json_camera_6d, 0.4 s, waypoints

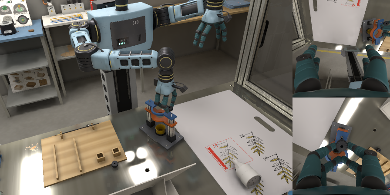R 82 37 992, 4 82 58, -55 50 -67, 21, tips 19 -17 131, 19 20 131, -19 6 127, -19 -6 127. L 275 -246 1014, 4 82 57, -87 31 -38, 112, tips 19 66 131, 19 -66 131, -19 -66 131, -19 66 131. Base. Camera 794, -4 -82 -57
{"right": {"position": [0.082, 0.037, 0.992], "rotation": [0.831, 0.290, -0.474, -0.554, 0.499, -0.666], "gripper": 0.021, "thumb": [0.019, -0.017, 0.131], "index": [0.019, 0.020, 0.131], "middle": [-0.019, 0.006, 0.127], "ring": [-0.019, -0.006, 0.127]}, "left": {"position": [0.275, -0.246, 1.014], "rotation": [0.489, 0.485, -0.725, -0.871, 0.306, -0.384], "gripper": 0.112, "thumb": [0.019, 0.066, 0.131], "index": [0.019, -0.066, 0.131], "middle": [-0.019, -0.066, 0.131], "ring": [-0.019, 0.066, 0.131]}, "base": [0.000, 0.000, 0.000]}

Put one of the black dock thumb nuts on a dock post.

{"right": {"position": [0.091, 0.050, 0.994], "rotation": [0.831, 0.285, -0.478, -0.554, 0.502, -0.664], "gripper": 0.006, "thumb": [0.019, -0.005, 0.127], "index": [0.019, -0.001, 0.122], "middle": [-0.019, 0.000, 0.124], "ring": [-0.019, -0.001, 0.124]}, "left": {"position": [0.275, -0.246, 1.014], "rotation": [0.489, 0.485, -0.725, -0.871, 0.307, -0.383], "gripper": 0.112, "thumb": [0.019, 0.066, 0.131], "index": [0.019, -0.066, 0.131], "middle": [-0.019, -0.066, 0.131], "ring": [-0.019, 0.066, 0.131]}, "base": [0.000, 0.000, 0.000]}
